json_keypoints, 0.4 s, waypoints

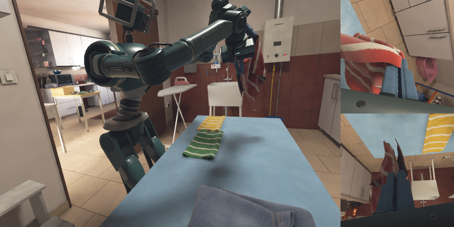R 550 -5 1143, 9 66 -75, -99 -3 -15, 3. L 594 153 1294, 69 1 -72, 61 -54 58, 2. Base. Camera 574 -763 1172, -40 88 -25, 91 40 -8
{"right": {"points": [538.9, -83.3, 1233.1, 561.0, -4.2, 1144.9, 538.4, -4.9, 1141.6]}, "left": {"points": [511.2, 151.4, 1380.4, 601.1, 147.1, 1300.3, 587.7, 158.8, 1287.6]}, "base": [0.0, 0.0, 0.000]}

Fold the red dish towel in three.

{"right": {"points": [529.9, -95.7, 1253.3, 568.5, -31.6, 1158.6, 543.8, -30.8, 1152.5]}, "left": {"points": [512.9, 150.2, 1369.7, 600.3, 147.5, 1286.9, 585.8, 154.3, 1274.0]}, "base": [-0.1, 0.2, 0.000]}
